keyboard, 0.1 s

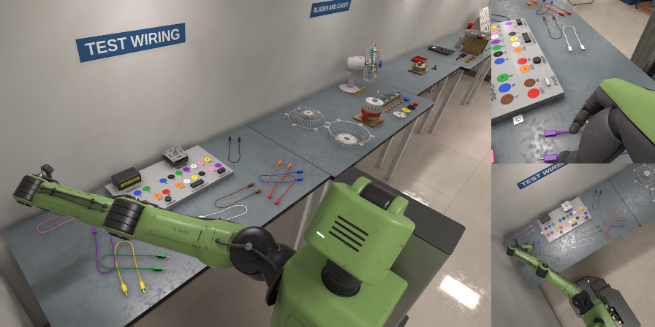R -454 817 747, -23 87 44, 97 24 3, 14, tips 15 26 124, 15 67 125, 6 43 74, -10 40 67. Base. Camera 957, 5 61 79, 100 -9 0

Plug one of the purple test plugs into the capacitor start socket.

> f9 x1
